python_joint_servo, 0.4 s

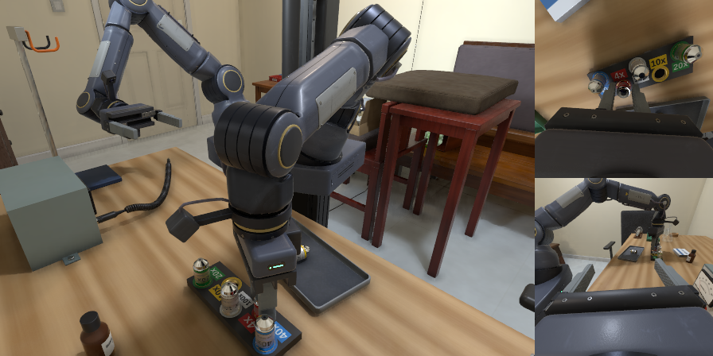R joints 12 37 4 105 65 76 36, 445 -45 150, -4 100 -7, 100 4 7, 110. L joints 22 52 21 51 143 -78 142, 615 373 34, 0 0 -100, -60 -80 0, 29. Torso joints 362. Camera 861 565 370, -72 -53 -45, -59 81 -1
right.servo_j([0.201, 0.644, 0.063, 1.830, 1.134, 1.332, 0.628])
right.gripper.move(0.110)
left.servo_j([0.383, 0.908, 0.371, 0.897, 2.489, -1.355, 2.482])
left.gripper.move(0.029)
torso.move(0.362)

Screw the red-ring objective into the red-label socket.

left.servo_j([0.363, 0.901, 0.322, 0.897, 2.527, -1.345, 2.795])
left.gripper.move(0.019)
